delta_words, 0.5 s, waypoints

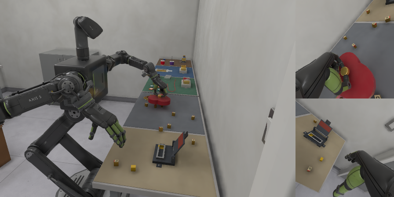R -134 408 606, 0 100 -1, 99 0 -16, 96, tips 15 -12 123, 21 106 124, 4 106 125, -13 107 122, -28 104 102. L 102 533 1325, 0 100 -1, -87 1 49, 11, tips 17 -29 107, 18 -64 108, 7 -45 63, -10 -43 56, -22 -42 51. Base. Camera 611, 1 38 92, 100 -3 0

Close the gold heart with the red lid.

R right 0t500500500 L right 3 away 62 ccw 41 close 11t501489495i502513494m500500500r500500501l500500500 B500500500
